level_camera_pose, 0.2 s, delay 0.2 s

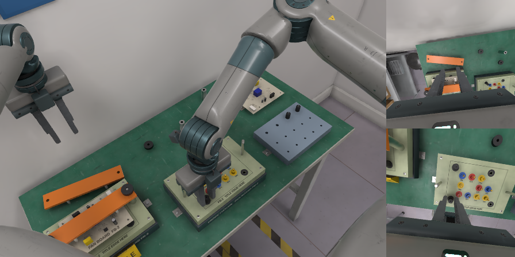R -20 736 369, 0 100 0, 79 0 61, 23. L -362 559 468, 0 100 0, 79 0 61, 35. Base. Camera 819, -6 77 64, 100 7 0
R495684342500600500579500561023 L409640367500600500579500561035 B500500500

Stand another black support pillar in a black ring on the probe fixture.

R499672347500600500579500561023
